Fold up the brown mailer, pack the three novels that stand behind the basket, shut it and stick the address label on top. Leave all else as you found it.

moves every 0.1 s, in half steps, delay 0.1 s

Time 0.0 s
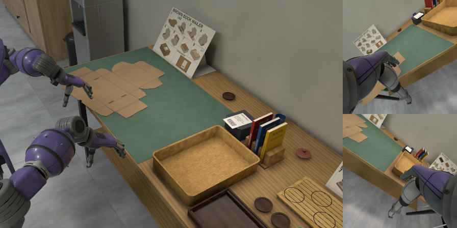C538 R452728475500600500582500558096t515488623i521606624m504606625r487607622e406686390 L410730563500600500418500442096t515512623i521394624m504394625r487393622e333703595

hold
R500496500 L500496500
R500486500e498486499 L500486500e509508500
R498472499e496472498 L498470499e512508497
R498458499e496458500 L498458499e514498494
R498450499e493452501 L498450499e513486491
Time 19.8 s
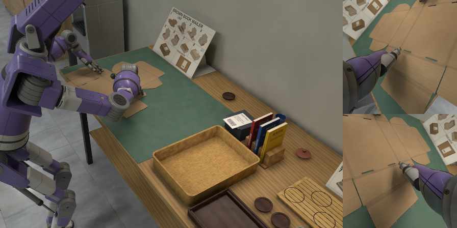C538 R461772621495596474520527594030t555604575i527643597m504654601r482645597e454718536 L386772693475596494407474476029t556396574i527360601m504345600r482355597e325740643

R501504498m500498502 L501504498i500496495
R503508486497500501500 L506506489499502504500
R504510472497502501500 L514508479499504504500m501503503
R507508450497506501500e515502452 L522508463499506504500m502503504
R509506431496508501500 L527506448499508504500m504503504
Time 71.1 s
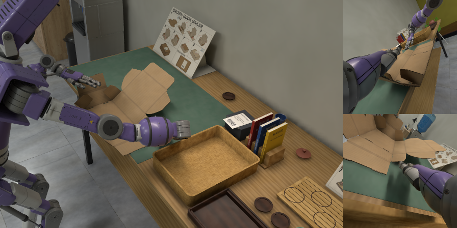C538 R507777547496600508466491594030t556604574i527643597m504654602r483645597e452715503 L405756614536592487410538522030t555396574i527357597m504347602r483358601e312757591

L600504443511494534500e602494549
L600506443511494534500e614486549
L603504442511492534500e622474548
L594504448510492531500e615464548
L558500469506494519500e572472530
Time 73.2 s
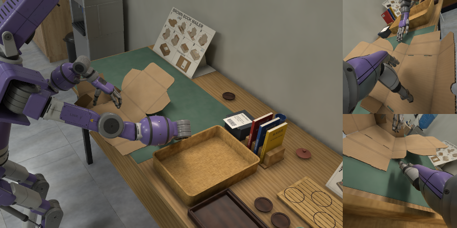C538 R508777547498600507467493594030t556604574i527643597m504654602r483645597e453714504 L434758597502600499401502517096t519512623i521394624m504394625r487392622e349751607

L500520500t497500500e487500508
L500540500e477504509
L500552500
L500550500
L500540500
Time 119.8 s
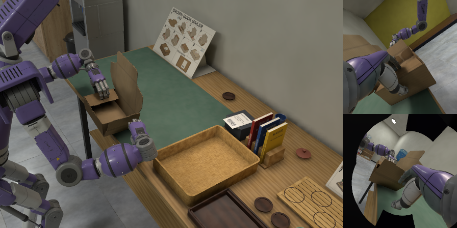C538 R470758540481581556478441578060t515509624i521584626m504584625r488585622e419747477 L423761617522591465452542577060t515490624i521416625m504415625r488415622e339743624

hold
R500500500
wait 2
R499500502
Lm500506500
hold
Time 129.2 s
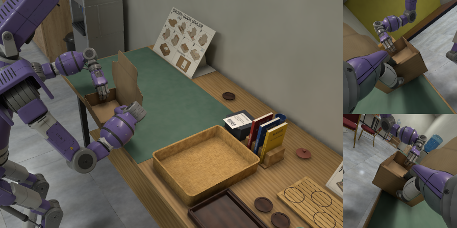C538 R452768570490598517451480585004t515541621i519559624m504560623r488561620e427745489 L422768624510598482451521585004t515462622i518444623m505442622r488441620e342739629

Ri501483493r500497499 L505500493511500505500i501517492r500502500
hold
hold
R509502511500498500500 L510500500500498500500i503517492r500502499
R524502519500496500500 L520502506
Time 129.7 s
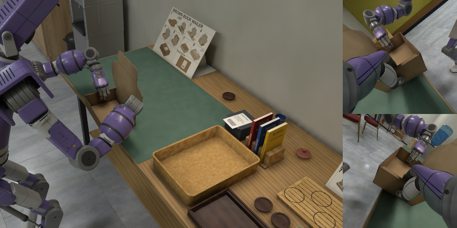C538 R452768571495599509451489586004t515541622i519559624m504560623r488560620e429743491 L422767623505599491450511586004t514463622i517445623m505443622r488442620e343738630

R542502531500494500500 L536502515500494500500
R553502536500492500500 L544500521500492500500
R559502541500490500500 L548502521500490500500
R558502540500490500500 L548502521500492500500
R546502532 L540500516500494500500
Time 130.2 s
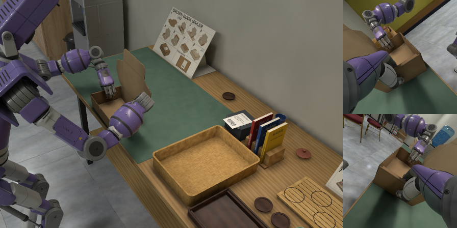C538 R463768577494599508446489583004t515541622i519559624m504560623r488560620e436738501 L430768628506599491446511583004t514463622i517445622m505443622r488442620e350735630

R532502524501496498500 L529500510500494500500
R516502516t506531482i501484493
R504502508 L508502498
hold
Rt505532482i499485494
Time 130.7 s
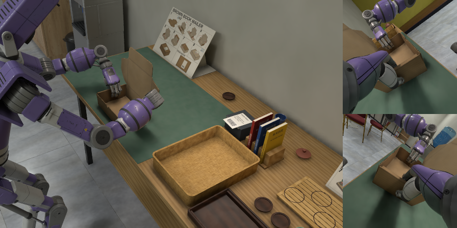C538 R471768581494599508443489581004t516540622i521559624m504559623r488560620e440733509 L436768631506599491443511581004t514463622i517445622m505443622r488442620e355733630

hold
B504496500
B511490500
Li503517493m500505498r500503499 B519483500
B526476500
Rt505531482i499486494 B531471500
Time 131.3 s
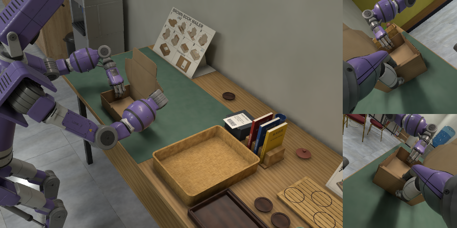C538 R477768580494599508443490581004t516540622i521559624m504560623r488560620e445733508 L442767630506599491443511581004t515463622i519445623m505443622r488443620e360733630

Li500514494 B535467501
L503502495 B538465501
Lt503469485i499513495 B539464501
B538465500
B535468500
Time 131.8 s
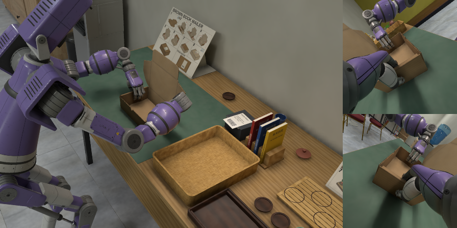C538 R503768577494599508443489581004t516541622i521559624m504560623r488560620e470733504 L468767626506599491442511581004t516463622i520445623m505444622r487443620e385733626

B532471500
Rm500495497r500497499 Lt503471486i500513494m500504498 B526476500
Lt502472487i501512495 B518483500
Lt502473487 B511490500
Li500510495m499503498
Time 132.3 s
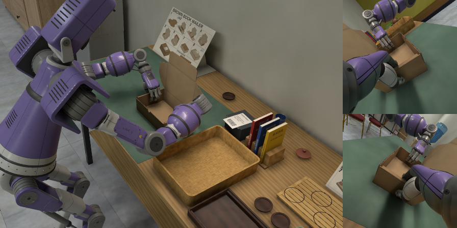C538 R521768574493599509443489581004t516541622i521559624m504560623r488560620e490733501 L486767624506599491442510581004t516463623i521445624m505444622r487443620e405733623

Li499509496
hold
Lt503469486i499514495m501507498r501503499
Lt503468485r501504499
hold
Lt502471486i498513495
Lt501473488i498511496m500505497
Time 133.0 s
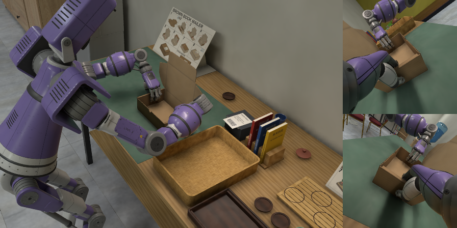C538 R521768574494599508443490581004t516541622i521559624m504560623r488560620e491733501 L486767624506599491442511581004t516463623i522445624m504444623r488443620e406733623

Rt505531483i499486495r500496498 Lt501475490i499510497m500505498
Lt501477491m500504498
Rt504527486i499488496m500496498 Lt500481493i500508497m500503499r500503499
Rt501512495i500495498m500498499r500499500 Lt500491497i499503498m500501499r500501499
R499500504t500499500i500500499m500501500r500501500 Lt500500499i499499500m500499500r500499500
Rt500499500i500501500 L502502497t500501500
Rt500499500i500502500m500502500r500502500 Lt500501499i500498500m500498500r500498500
Rt500499499i500503500m500503500r500503500 Lt500501500i500497500m500497500r500497500
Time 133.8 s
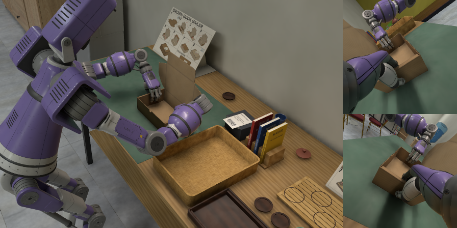C538 R521768575494599508443489581007t516538623i521560624m504561623r487560620e491733501 L487767624506599491442511581008t516466624i521444625m504443623r488443620e406733623

Rt500497499i500505500m500505500r500505501 Lt500503499i500494500m500495500r500495500
Rt499486501i500510501m500510502r500509501 Lt500510500i500488500m500488501r500489501
Rt499484501m500508502 Lt500512501i500489501m500489502r500489501
Rt499489502i500505501 Lt500509501i500492501
Rt500496501m500501501r500502500 Lt500503500
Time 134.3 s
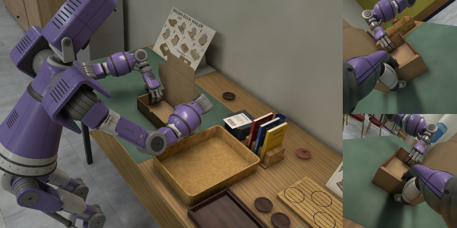C538 R521768575494599509443489581029t515526623i521569625m504570624r487569621e491733502 L487767623506599491442511581028t516475624i521433625m504432624r488432621e406733623

Lt500499500i500498500
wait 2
R500498500 L500498500
R500482500i500501500 L500482500
R500462500 L500460500
R500450500 L500448500
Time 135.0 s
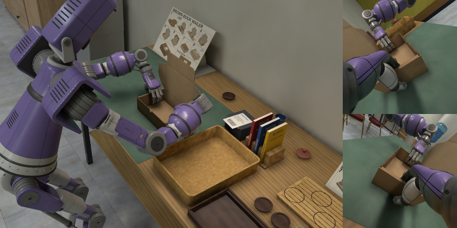C538 R521766575494599509443489581034t515522624i521571625m504571625r487571621e492732502 L487766623506599491442511581034t516478624i521429625m504429625r488429621e406733623

R499450497 L500450500
R499458494 L496462502
R499470487 L488472506500502500500
R500480476 L476480513
R501486464500502500500 L469486517
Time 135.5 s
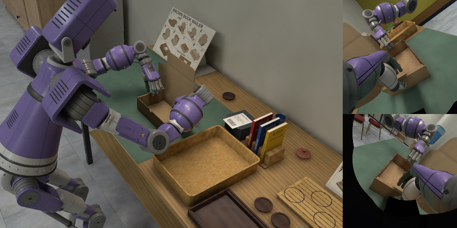C538 R521755574494599509443489581034t515522624i521572625m504571625r487571621e494730501 L486755624506599491443511581034t516478624i521429625m504429625r488429621e406730626

R501492471 L474494513
R499496487
hold
hold
R502510501 L502508501
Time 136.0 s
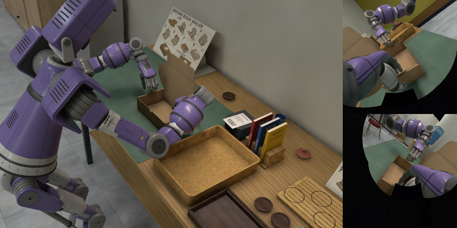C538 R521753568494599509443489582034t515522624i521572625m504571625r487571621e494731496 L481754626506599491443511581034t516478624i521429625m504429625r488429621e403730627

R502518501 L502516501
R501520503 L502518501
R502516501 L500516500
R503518499 L500518500m500499501
R503520499m499502502 L499520502m500499502
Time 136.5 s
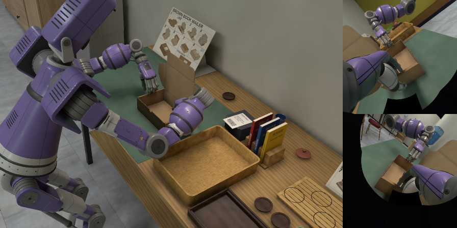C538 R521755569494599510443489582034t515522624i521572625m504570624r487571621e493731496 L481755626507599491443511582033t516478624i521429625m504430624r488429621e403730627

R503520499 L501520503m500498503
R501520498m499503503
Ri499500501m500503504 Lm500497504
R503520499m500504504 L499520502
Lm499496504
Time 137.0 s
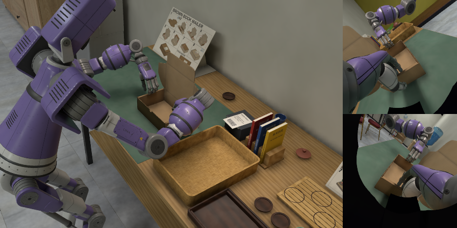C538 R521755569494599511443488581034t515522624i521572625m504570623r487571621e493731496 L482756626508599491443512582033t516478624i521428625m504431623r488429621e403730627

Ri500499500m500505505 Li499501500m499495504
R501520498
R501520498m499506505 Lr500500501
L501504503m501502498
R500522500m499507504 Li500504499m501503498
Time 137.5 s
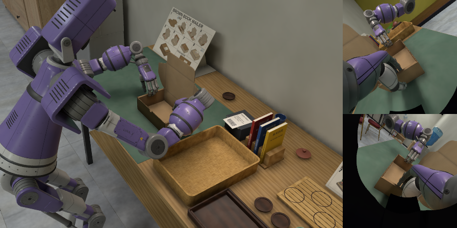C538 R521755569494599511443487581033t515522624i521571626m504570624r487571621e493731496 L481758626507599491443511582037t516478624i520426626m503425628r488427621e403731626

Rm499507505 Li501504499
Li501504499m500503498r499502500
Rm499508505
Rm499509505 Li500504500m500503499
Li500505500m500503499r500502499
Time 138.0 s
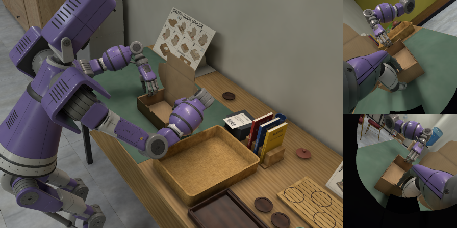C538 R521755569494599511443487581033t515522624i521571626m504569625r487571621e493731496 L482758626506599491443511582035t516478624i521428626m504427625r487428622e403731626

Rm499510504 Lm500504499
R500520500t500502500i500496500m500501503r500498501 L501502503
R500502500t500505500m500498501r500496501 L504498501
R501482498t500502500i500498499m500500501 L505492496r501501500
R505472496496504499500t500507499i500495499m500498499 L504478498
R507468493497510501500t501514497i500491498m500495498 L501466498i500500499m500499500r500499500
R515480486499522502500t501517496i500490498m500494498 L497460501i500497500m500498501
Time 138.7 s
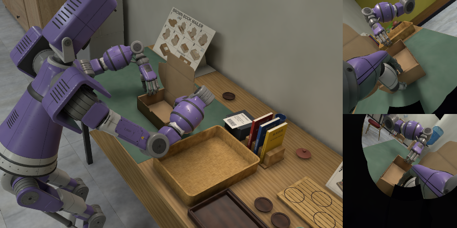C538 R522752569494599509444489582027t515526624i521567625m504568626r487568622e494730497 L482756625506599491443510581031t516478624i521432625m504431624r488429621e403731626

R521492480499532504500t500496501i500503500m500500501 L493466503500496500500
R525498478501538506500i500507502 L482476512498484499500
R528498478501540506500t499489503m500503501 L472486519498474496500
R528498478501540506500i500503501 L463496525496468495500
R528496478502540508500 L459498528495466494500
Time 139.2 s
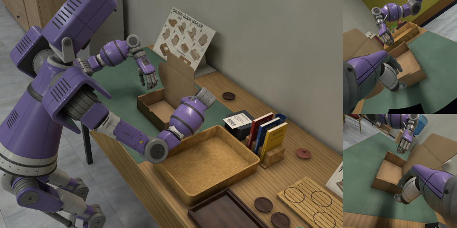C538 R527749564493599511469488594023t515528624i521566626m504566626r487567622e493732490 L479748627508599492436512576033t516477624i521429625m504429625r487428621e399730628

R528496478504538508500 L459500528493464495500
R529496479504540508500 L463502525495466497500
R529496479504540508500 L477502516497478498500
R529498479506538509500
R531498480507538507500
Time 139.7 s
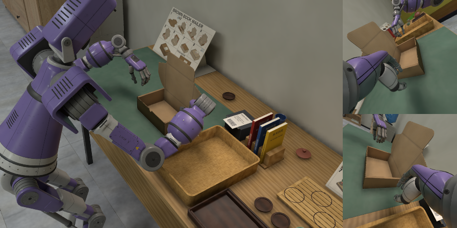C538 R534748559491598516505484599025t515527625i521567626m504567625r487567622e490735484 L470748633515598491418517554033t516477624i521429625m504429625r487428621e384735628

R531498483507538507500
R530496482509538508500
R530496482509538508500
R531496483509538508500
R530498484512536508500e481516499
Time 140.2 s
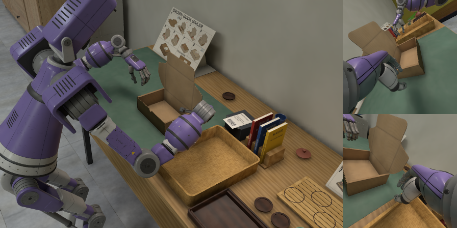C538 R542747554491596527539479590025t515527625i521567626m504567625r487567622e486738479 L470748633515598491418517554033t516477624i521429625m504429625r487428621e384735628

R531498483512536508500e482518502
R531498483513538509500
R531496483512538508500
R531496483513536509500
R533496481513536509500
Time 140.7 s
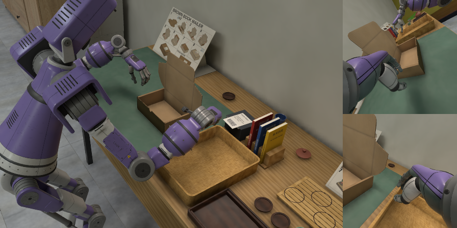C538 R550746550494592539567475569025t515527625i521567626m504567625r487567622e482741479 L471748633515598491418517554033t516477624i521429625m504429625r487428621e384735628

R534498482514536507500
R534498482514538507500
R533498481514538507500
R534496480514536507500
R535496481517536507500
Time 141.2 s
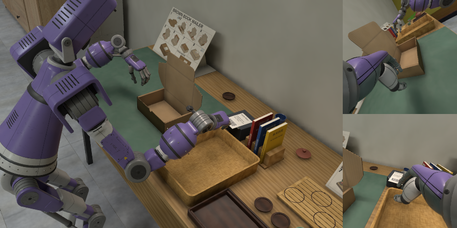C538 R559745546502586551588474540025t515527625i521567626m504567625r487567622e479745482 L470748633515598491418517554033t516477624i521429625m504429625r487428621e384735628

R535498481517536507500
R535498478517536507500
R535498478515536506500
R535498478517536504500
R536498479517536504500
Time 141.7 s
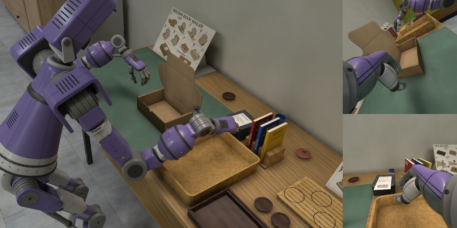C538 R569743541515578561597476507025t515527625i521567626m504567625r487567622e476747487 L470748633515598491418517554033t516477624i521429625m504429625r487428621e384735628

R536498476518536503500
R537498475518536503500
R536500476518536503500e497500522
R536498476518536503500e500498514
R535498473519536501500e502498508
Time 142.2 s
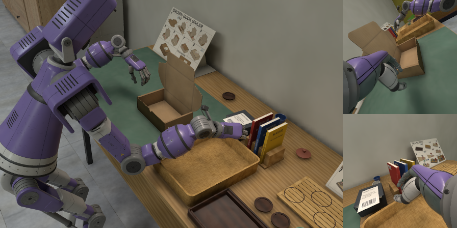C538 R579743535533568565594481472025t515527625i521567626m504567625r487567622e474748495 L470748633515598491418517554033t516477624i521429625m504429625r487428621e384735628

R537500472519536501500e504496512
R538500473520536499500e508494510
R538500473518536498500e510494507
R539498471519536496500e514492505
R539496471519536496500e515488513 L500500500
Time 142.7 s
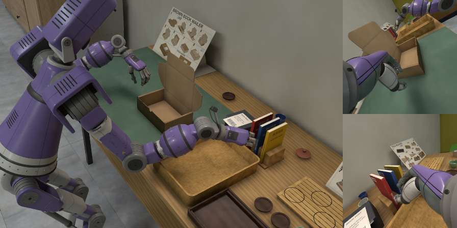C538 R589742528553557562580489442025t515527625i521567626m504567625r487567622e476747497 L470748633515598491418517554033t516477624i521429625m504429625r487428621e384735628

R541498472521534495500e516486519
R543500474521534495500e519484518
R540500474521532495500e521482512
R527498482513522495500e515488506
Re505496503
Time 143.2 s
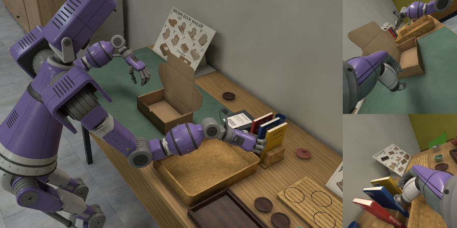C538 R601741520573544553559499419025t515527625i521567626m504567625r487567622e481743500 L470748633515598491418517554033t516477624i521429625m504429625r487428621e384735628

hold
hold
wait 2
L498502499
hold
hold
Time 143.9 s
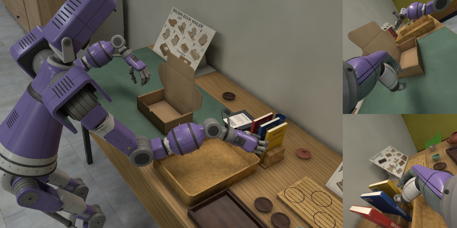C538 R602741519575542551556500417025t515527625i521567626m504567625r487567622e481743500 L470748633515598491418517554033t516477624i521429625m504429625r487428621e384735627

hold
R516510501
R533518506
R540520513
R534518518
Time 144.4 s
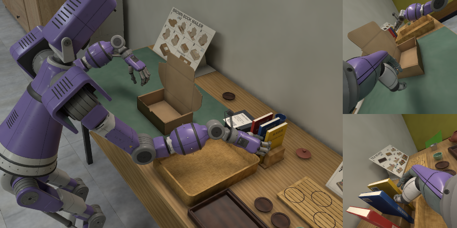C538 R606743520575542551556500417025t515527625i521567626m504567625r487567622e483741501 L470749633515598491418517554033t516477624i521429625m504429625r487428621e384735627

R520512514
hold
hold
hold
Rt500506500i500494500m500495500r500494500
hold
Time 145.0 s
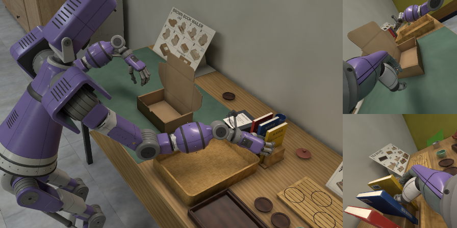C538 R610745522575542551556500417024t515528625i521567626m504567625r487567622e487737504 L470749633515598491418517554033t516477624i521429625m504429625r487428621e384735627

Rt500506500i500494500m500495500r500494499
Rt500505500i500493500m500495500r500494499
Rt500505500i500494500m500495500r500494500
Rt500500499i500497500m500495500
Ri500499499m500494499r500501500
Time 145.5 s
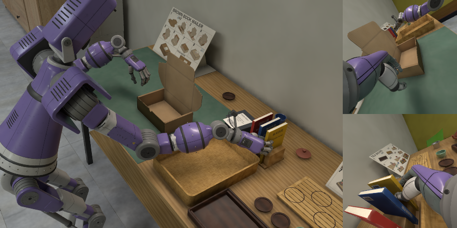C538 R610745522575542551556500417010t515533625i521558626m504559626r487558622e487737504 L470749633515598491418517554033t516477624i521429625m504429625r487428621e384735627

Rt502519494i500489496m500496498r501497499
Rt504535486i499481492m500493496r501495498
Rt506545476i498475488m501489494r501494498
R497484498i498474487r501493497
R490458493m501488493
